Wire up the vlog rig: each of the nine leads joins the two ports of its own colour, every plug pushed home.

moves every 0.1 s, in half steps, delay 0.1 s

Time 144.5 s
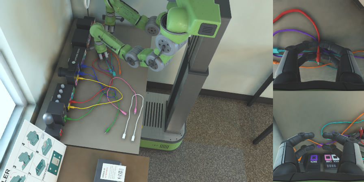C555 R476816589500600500489500401018t519483631i518517630m482517631r482482630e546778567 L465833545509599504459500591000t518508632i518492632m482488631r482513631e518769493

Lt500477480i500532468m500531473r500469473
Li500531470m500530475r500470475
Lm500530477r500470476
hold
hold
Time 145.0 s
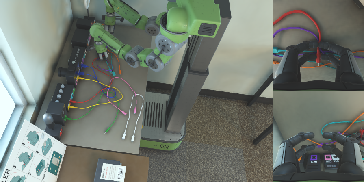C555 R476816589500600500489500401018t519483631i518517630m482517631r482482630e546778567 L465833545510599504459500591000t518507630i518494631m482490628r482511629e518769493

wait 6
Li500531471
hold
hold
hold
L501496497
L501490497
L502480499t501479482
L502470499i500530472
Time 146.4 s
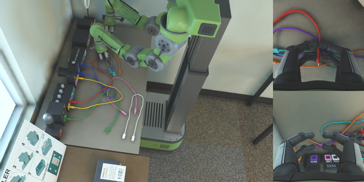C555 R476816589500600500489500401018t519483631i518517630m482517631r482482630e546778567 L465832545509599504459500591000t518506630i518495630m482490628r482511629e518769493

L502470499
L502476499
L501488497
L501494497
hold
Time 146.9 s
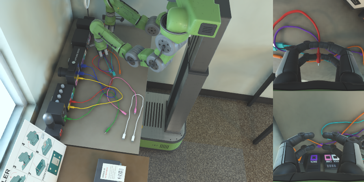C555 R476816589500600500489500401018t519483631i518517630m482517631r482482630e546778567 L465827545509599504459500591000t518506630i518495630m482490628r482511629e518767493

L502498499
Lt500479487i500526482
Lt500495509i500494507
Lt500514510i500486508
Lt501519508i500485507
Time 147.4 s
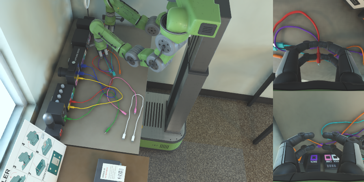C555 R476816589500600500489500401018t519483631i518517630m482517631r482482630e546778567 L465827545510599504459500591000t518506638i518489636m482490628r482511629e518767493

Li500487506
Li500491505
Li500493505
Li500493504
Li500494504
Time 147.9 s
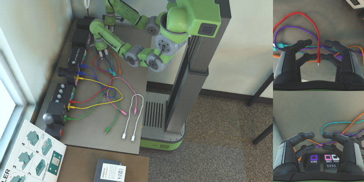C555 R476816589500600500489500401018t519483631i518517630m482517631r482482630e546778567 L465827545510599504459500591034t519523642i518473645m482490628r482511629e518767493

hold
hold
L501492497
L503482497
L501472487500494500500
L498466470500486500500
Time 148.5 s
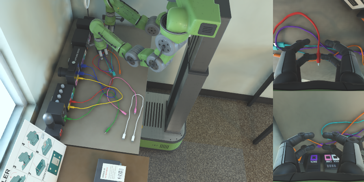C555 R476816589500600500489500401018t519483631i518517630m482517631r482482630e546778567 L465825545509599504459500591038t519523642i518469647m482490628r482511629e518767492

L489470437501470502500
L485482402499454503500
L482494377498442501500
L480498367498436501500
L480500362498432501500
